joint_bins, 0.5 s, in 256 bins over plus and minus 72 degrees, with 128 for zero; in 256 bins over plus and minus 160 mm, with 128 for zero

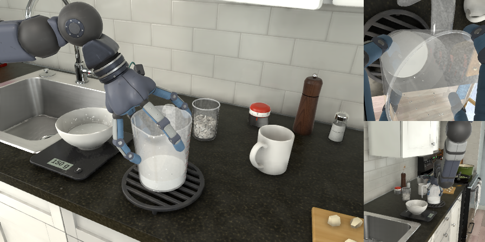R joints 27 31 75 0 -76 54, 533 -271 1043, 45 -23 -86, 9 -95 30, 121, tips 0 -67 148, 79 -4 147, 0 71 149, -61 -3 147. Torso joints 641. Base. Camera 328 -750 1352, 42 78 -46, 89 -46 2

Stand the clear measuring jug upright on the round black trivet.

128 128 126 128 130 128 181 128 128 128 128 128 128 128 128 128 127 128 128 128 128 128 128
